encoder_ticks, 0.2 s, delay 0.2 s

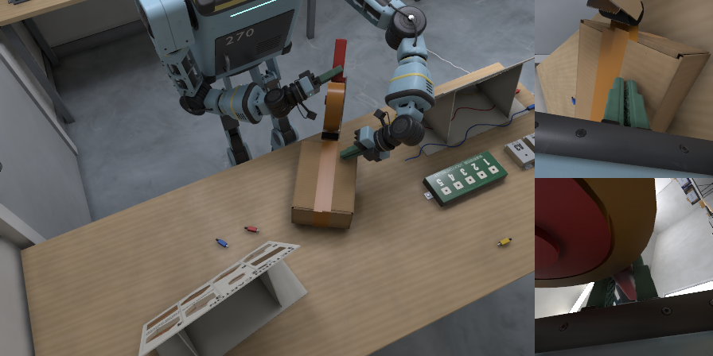R joints 19 -2 -43 110 90 -39 -139, 305 177 1002, 12 94 31, -47 33 -82, 22. L joints 97 24 -97 60 133 -78 -11, 514 86 879, -43 -58 -69, 41 56 -72, 3. Torso joints 455. Base. Camera 1081 -407 1958, -48 20 -85, 45 89 -5
2263,2023,1562,3300,3076,1609,467,22,3150,2322,949,2729,3557,1160,1919,3,455,0,0,2048

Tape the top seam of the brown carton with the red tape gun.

2269,2027,1576,3267,3110,1588,402,0,3147,2320,942,2721,3545,1168,1917,8,455,0,0,2048
